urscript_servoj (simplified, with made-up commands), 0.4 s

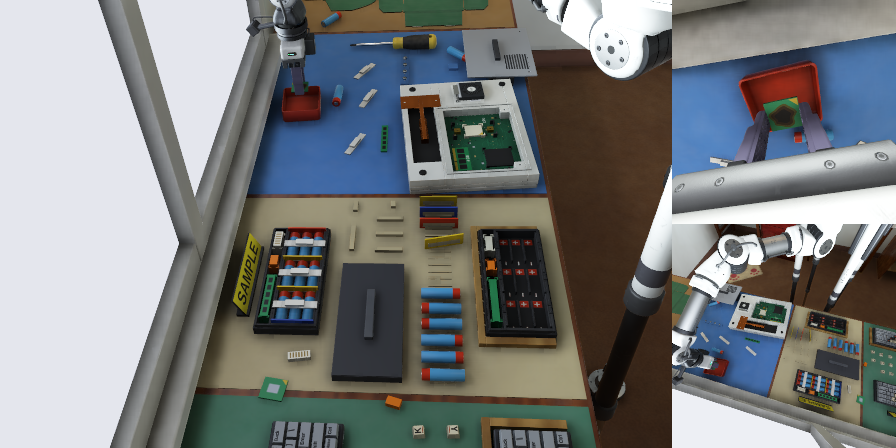R joints 27 99 -124 50 -60 72 167, 912 -73 829, -1 0 -100, 48 -88 0, 36. Torso joints 638. Base. Camera 138 1026 1679, 39 -60 -69, -87 -48 -8
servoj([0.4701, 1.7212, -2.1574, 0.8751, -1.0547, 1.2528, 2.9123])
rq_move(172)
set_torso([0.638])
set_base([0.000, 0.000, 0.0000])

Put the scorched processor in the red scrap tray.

servoj([0.4506, 1.6412, -2.1811, 0.8343, -1.0801, 1.1959, 2.9046])
rq_move(194)
set_base([0.000, 0.000, -0.0002])
